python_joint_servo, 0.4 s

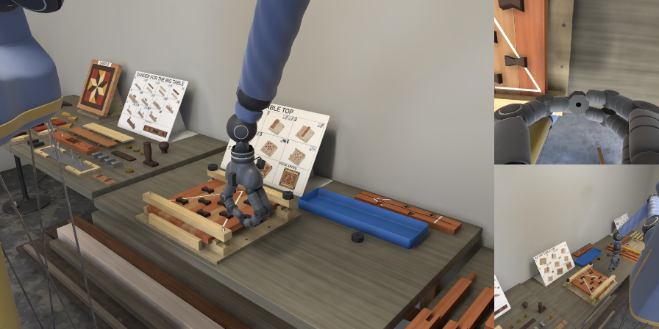R joints 48 99 -99 125 -42 -22 -140, 276 -612 112, 1 0 -100, -41 -91 0, 24, tips 0 -23 157, 15 23 160, -15 24 160. Torso joints 900. Base. Camera -776 -992 724, 88 31 -37, 32 -95 -2
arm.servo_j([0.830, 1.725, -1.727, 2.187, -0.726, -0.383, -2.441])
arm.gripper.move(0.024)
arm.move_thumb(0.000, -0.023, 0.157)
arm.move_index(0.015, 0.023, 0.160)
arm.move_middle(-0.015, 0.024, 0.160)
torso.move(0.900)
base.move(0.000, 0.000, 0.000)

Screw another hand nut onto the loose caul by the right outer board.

arm.servo_j([0.784, 1.685, -1.719, 2.269, -0.718, -0.471, -2.808])
arm.gripper.move(0.009)
arm.move_thumb(0.000, -0.008, 0.150)
arm.move_index(0.015, 0.009, 0.153)
arm.move_middle(-0.015, 0.008, 0.152)
